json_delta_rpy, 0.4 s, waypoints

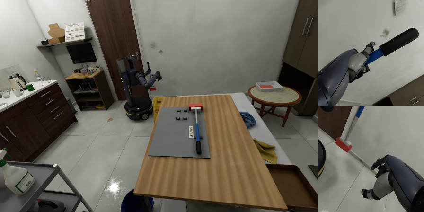R 356 -309 668, 5 9 -99, 55 83 10, 41, tips 15 8 124, 15 85 125, 7 43 74, -10 40 66, -21 39 60. L 405 -12 805, 78 -56 28, -56 -82 -11, 0, tips 64 -97 78, 22 -39 61, 6 -39 52, -12 -37 47, -28 -35 52. Base. Camera -703 -2375 1583, 37 78 -51, 85 -50 -14

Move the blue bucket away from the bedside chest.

{"right": {"position": {"x": -0.4, "y": -0.6, "z": 0.2}, "rotation": {"roll": 0.3, "pitch": -0.1, "yaw": 0.4}, "grip": 0.44, "thumb": {"thumb_x": 0.0, "thumb_y": 0.2, "thumb_z": 0.0}, "index": {"index_x": 0.0, "index_y": 0.1, "index_z": 0.0}, "middle": {"middle_x": 0.0, "middle_y": 0.0, "middle_z": -1.5}, "ring": {"ring_x": -0.1, "ring_y": 0.7, "ring_z": -0.1}, "little": {"little_x": 0.7, "little_y": 0.0, "little_z": -0.6}}, "left": {"position": {"x": -0.1, "y": -0.3, "z": 0.4}, "rotation": {"roll": 0.4, "pitch": -0.2, "yaw": -0.5}, "thumb": {"thumb_x": 0.5, "thumb_y": 1.2, "thumb_z": 1.4}, "index": {"index_x": -0.3, "index_y": -1.7, "index_z": -2.5}, "middle": {"middle_x": -0.5, "middle_y": -4.5, "middle_z": 0.4}, "ring": {"ring_x": -0.5, "ring_y": -3.2, "ring_z": -1.2}, "little": {"little_x": -0.3, "little_y": -2.1, "little_z": -2.6}}, "base": {"forward": -132.3, "left": -10.6, "turn_left": 9.5}}
